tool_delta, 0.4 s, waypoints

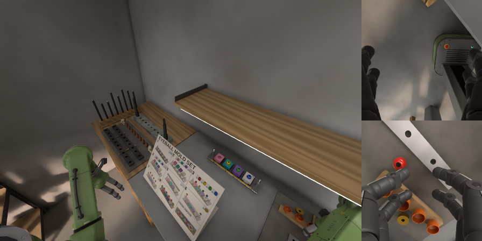R 538 674 118, 1 99 -12, -100 0 -2, 31, tips 18 -24 147, 18 23 147, -18 23 146, -18 -23 146. L -354 614 278, 0 100 0, 100 0 -7, 126, tips 18 74 147, 18 -74 147, -18 -74 147, -18 74 147. Base. Camera 751, 0 59 81, 100 0 0

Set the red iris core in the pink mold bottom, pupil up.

R539456504501503488501t500500500i500499500m500500501r500501500 L500500500500500500500 B500500500
